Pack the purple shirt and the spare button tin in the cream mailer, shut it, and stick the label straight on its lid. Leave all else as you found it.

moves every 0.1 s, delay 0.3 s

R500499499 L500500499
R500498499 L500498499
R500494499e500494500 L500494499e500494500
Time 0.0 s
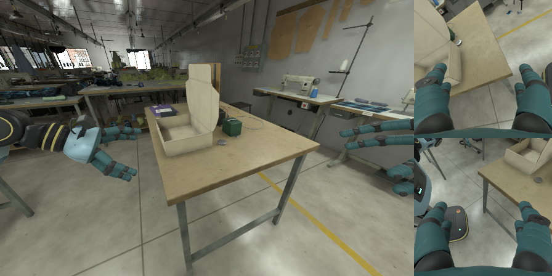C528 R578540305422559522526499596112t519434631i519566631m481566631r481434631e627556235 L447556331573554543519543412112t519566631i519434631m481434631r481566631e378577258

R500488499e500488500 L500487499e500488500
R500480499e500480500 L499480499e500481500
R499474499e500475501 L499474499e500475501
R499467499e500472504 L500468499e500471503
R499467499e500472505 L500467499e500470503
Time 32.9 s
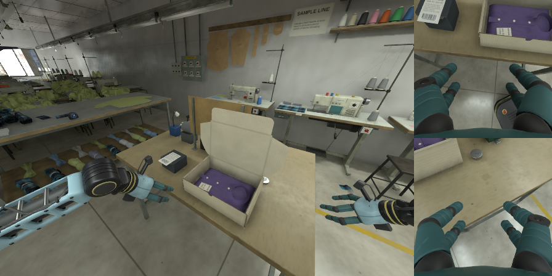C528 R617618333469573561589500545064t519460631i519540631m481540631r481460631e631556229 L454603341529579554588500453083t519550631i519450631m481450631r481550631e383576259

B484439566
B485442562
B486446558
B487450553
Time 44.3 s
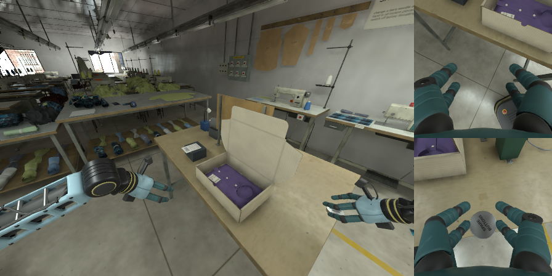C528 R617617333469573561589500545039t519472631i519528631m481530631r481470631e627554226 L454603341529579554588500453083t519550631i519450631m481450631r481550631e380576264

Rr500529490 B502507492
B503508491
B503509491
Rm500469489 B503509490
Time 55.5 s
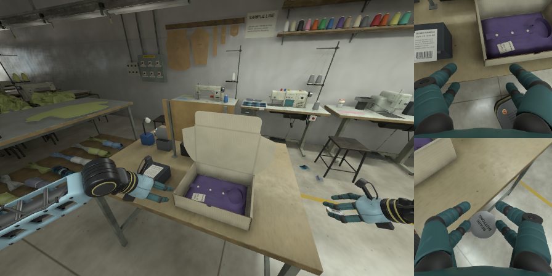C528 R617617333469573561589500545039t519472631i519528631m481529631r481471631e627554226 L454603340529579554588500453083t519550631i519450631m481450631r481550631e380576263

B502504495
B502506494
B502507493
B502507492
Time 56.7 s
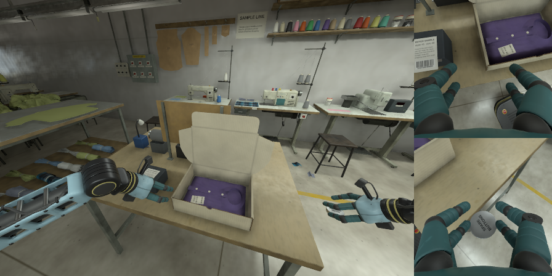C528 R617617333469573561589500545039t519472631i519528631m481529631r481471631e627554226 L454603341529579554588500453083t519550631i519450631m481450631r481550631e380576263

B503509490
B503508491
B502506493
B502505495
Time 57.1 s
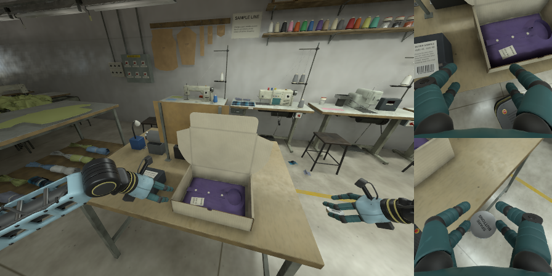C528 R617617333469573561589500545039t519472631i519528631m481529631r481471631e627554226 L454603341529579554588500453083t519550631i519450631m481450631r481550631e380576264

B501504495
B501503496
hold
B500501499
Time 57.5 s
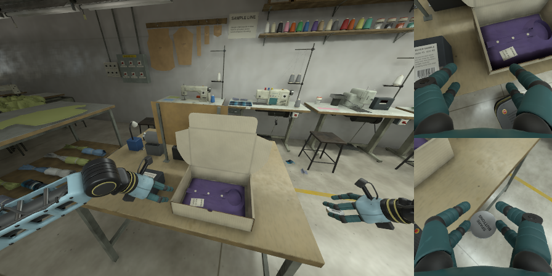C528 R617617333469573561589500545039t519472631i519528631m481529631r481471631e627554226 L454603340529579554588500453083t519550631i519450631m481450631r481550631e380576263

B500502498
B501504496
B502507493
B503509491
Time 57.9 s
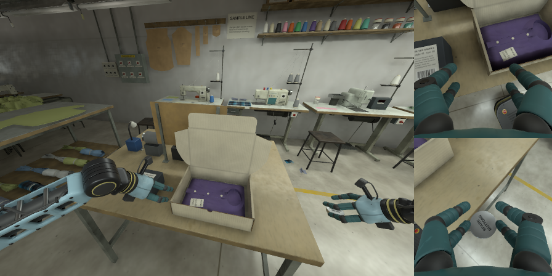C528 R617617333469573561589500545039t519472631i519528631m481529631r481471631e627554226 L454603340529579554588500453083t519550631i519450631m481450631r481550631e380576263

B504510489
B504512487
B505513485
B505514484
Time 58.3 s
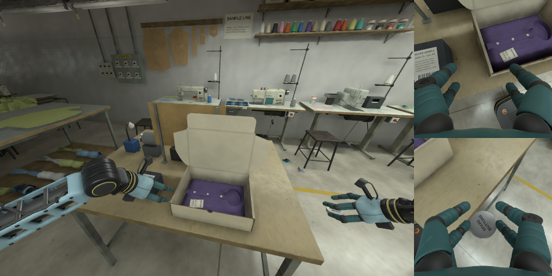C528 R617617333469573561589500545039t519472631i519528631m481529631r481471631e627554226 L454603341529579554588500453083t519550631i519450631m481450631r481550631e380576263

B505515484
B505516483
B505516483
B505515483
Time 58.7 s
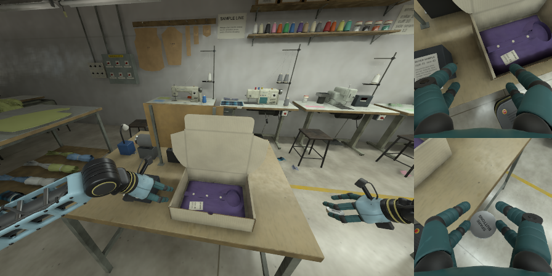C528 R617617333469573561589500545039t519472631i519528631m481529631r481471631e627554226 L454603341529579554588500453083t519550631i519450631m481450631r481550631e380576263

B505514484
B505513486
B504512488
B503510489
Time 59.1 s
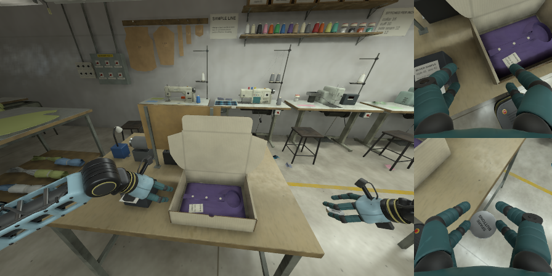C528 R617616333469573561589500545039t519472631i519528631m481529631r481471631e627554226 L454603341529579554588500453083t519550631i519450631m481450631r481550631e380576263

B503508491
B502506493
hold
hold
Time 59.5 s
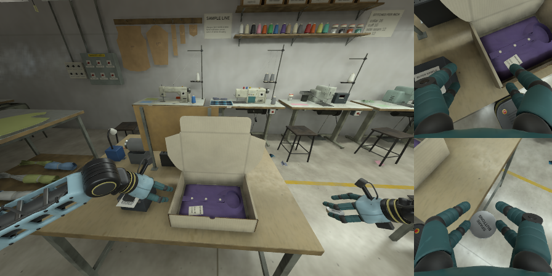C528 R617616333469573561589500545039t519472631i519528631m481529631r481471631e628554226 L454603340529579554588500453083t519550631i519450631m481450631r481550631e380576263

hold
hold
hold
R496498499 L499498500501500499500t500498500r500499500
